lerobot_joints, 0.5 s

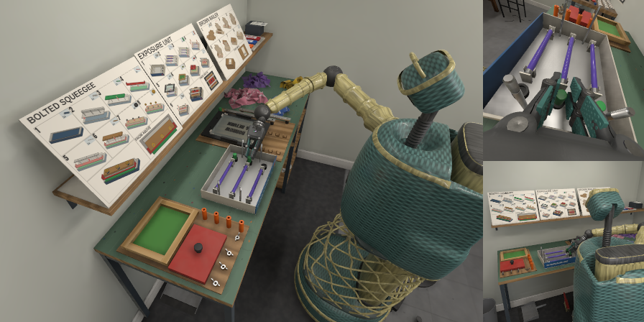R joints 102 45 72 110 -38 -39 -62, 669 28 74, -13 80 -58, 99 15 0, 20. Torso joints 493. Camera 243 929 937, 34 -65 -68, -88 -48 2
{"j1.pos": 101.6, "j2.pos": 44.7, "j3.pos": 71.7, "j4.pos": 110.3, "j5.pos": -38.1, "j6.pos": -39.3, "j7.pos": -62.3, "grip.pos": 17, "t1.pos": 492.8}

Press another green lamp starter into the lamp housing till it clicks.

{"j1.pos": 101.7, "j2.pos": 44.0, "j3.pos": 70.6, "j4.pos": 110.0, "j5.pos": -38.8, "j6.pos": -38.9, "j7.pos": -62.0, "grip.pos": 0, "t1.pos": 492.2}
